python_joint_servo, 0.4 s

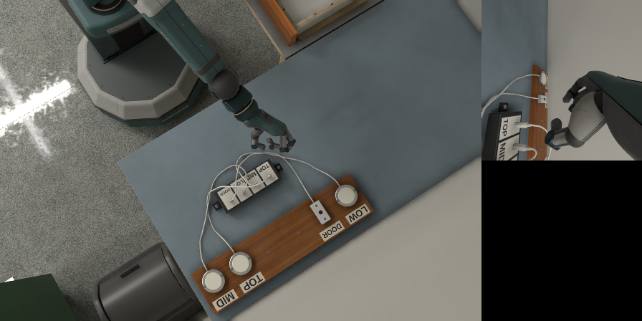R joints -12 29 91 -1 -44, 757 136 146, 57 -31 -76, 67 71 21, 22, tips 17 21 107, 17 73 107, 6 43 74. Torso joints 469. Camera 898 -62 1394, -13 9 -99, 55 83 0
arm.servo_j([-0.210, 0.500, 1.586, -0.013, -0.774])
arm.gripper.move(0.022)
arm.move_thumb(0.017, 0.021, 0.107)
arm.move_index(0.017, 0.073, 0.107)
arm.move_middle(0.006, 0.043, 0.074)
torso.move(0.469)

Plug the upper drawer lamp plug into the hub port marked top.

arm.servo_j([-0.212, 0.455, 1.507, 0.170, -0.644])
arm.move_thumb(0.016, 0.021, 0.107)
arm.move_index(0.016, 0.073, 0.107)
